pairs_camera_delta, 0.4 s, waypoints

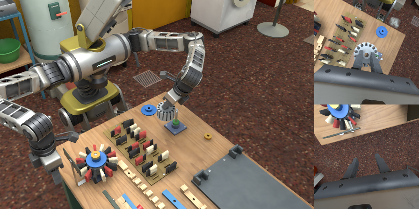R -321 214 937, -3 74 67, 62 54 -57, 50. L 40 1 1225, -39 47 79, 61 -52 60, 22. Base. Camera 1010, 2 -74 -67

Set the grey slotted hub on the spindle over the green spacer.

R: position x=+0 y=+0 z=+0 | L: position x=+51 y=-27 z=+49 rotation rx=+0.1 ry=+0.8 rz=+0.6 grip=-10
